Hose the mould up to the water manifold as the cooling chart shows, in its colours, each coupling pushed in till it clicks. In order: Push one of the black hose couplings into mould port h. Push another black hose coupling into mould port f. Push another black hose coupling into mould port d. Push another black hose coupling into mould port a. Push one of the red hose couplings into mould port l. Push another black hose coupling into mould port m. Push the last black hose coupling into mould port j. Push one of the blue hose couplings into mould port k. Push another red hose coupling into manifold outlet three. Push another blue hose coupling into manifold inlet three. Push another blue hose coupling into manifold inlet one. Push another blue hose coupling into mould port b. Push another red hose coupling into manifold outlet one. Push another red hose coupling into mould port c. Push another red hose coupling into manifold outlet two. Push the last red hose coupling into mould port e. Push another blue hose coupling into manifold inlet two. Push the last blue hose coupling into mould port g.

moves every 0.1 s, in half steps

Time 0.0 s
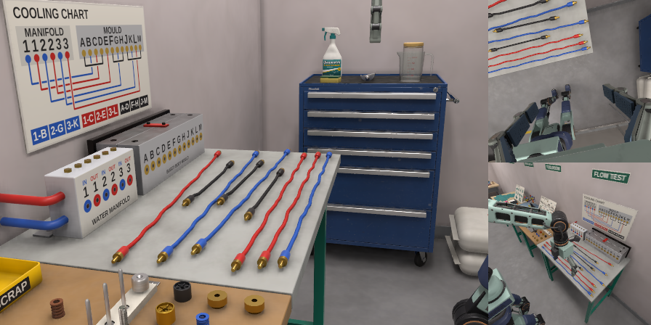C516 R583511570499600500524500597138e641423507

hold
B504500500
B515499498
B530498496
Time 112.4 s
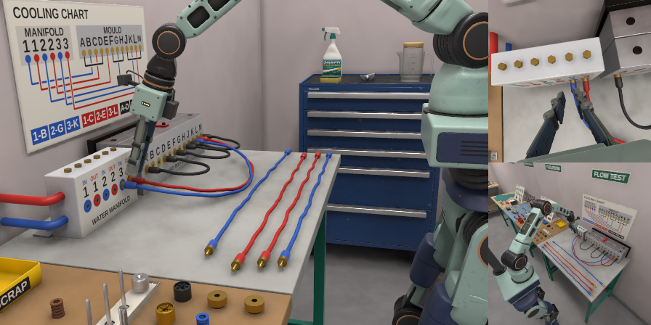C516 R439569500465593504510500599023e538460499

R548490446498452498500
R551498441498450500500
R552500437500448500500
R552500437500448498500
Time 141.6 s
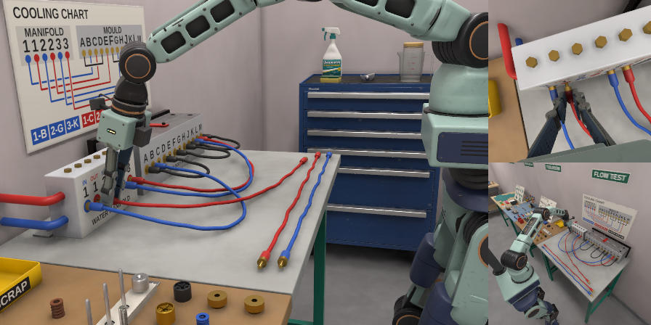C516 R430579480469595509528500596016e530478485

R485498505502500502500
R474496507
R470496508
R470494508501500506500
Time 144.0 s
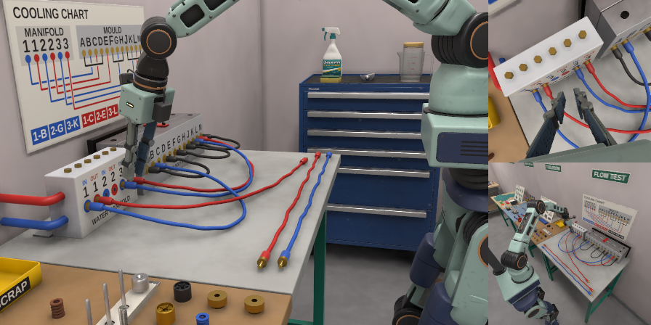C516 R443568493472594517552501585023e538462485

R588498589502540498500
R590500588500540498500
R588500587500540498500
R589500592500540498500
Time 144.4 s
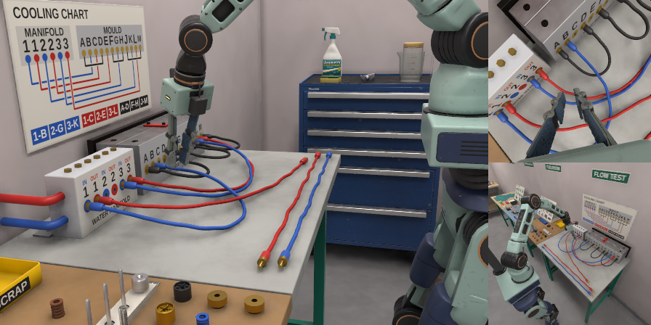C516 R463568513478594525576501565023e547451486

R588500589502540498500
R588500587502540498500
R590500588502540498500
R590500590500540498500
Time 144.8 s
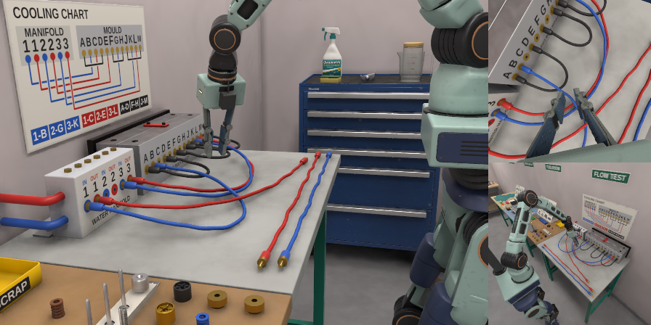C516 R483568533486594531592500540023e552444488

R588500589500540498500
R588500589502540498500
R590500588502540498500
R589500585500538500500
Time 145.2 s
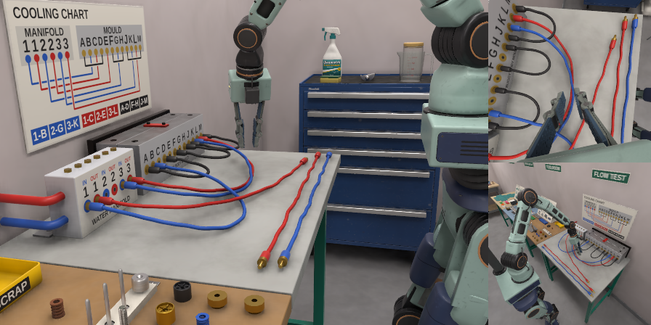C516 R502568552496594533599500510023e555441493

R590502590500540500500
R590508588502540498500
R589514585502538498500
R583522582500536498500
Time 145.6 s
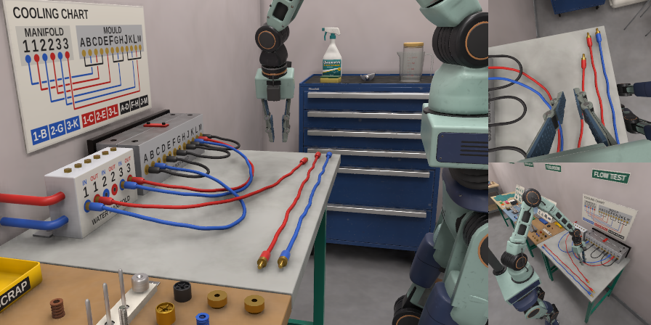C516 R522571571506594533598500480023e555440501

R580528580500536498500
R568526567502532498500
R556520554502524500500
R541514539500518500500
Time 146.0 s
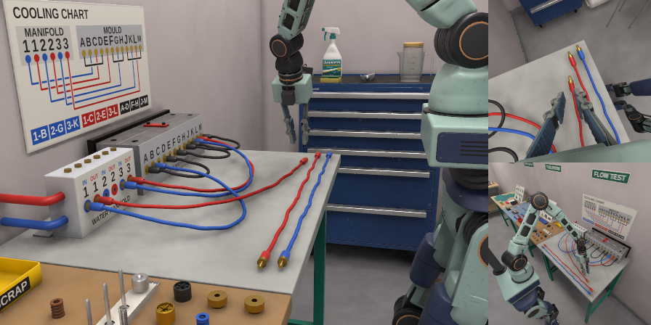C516 R536576585514594531591500459023e552444511

R527510526500512500500
R514506513
hold
hold
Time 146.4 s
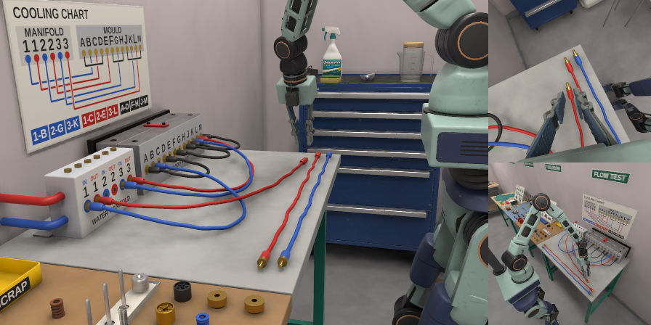C516 R539577588515594530590500456023e551445514

hold
hold
R500510502
R498524502
R497540504500498500500
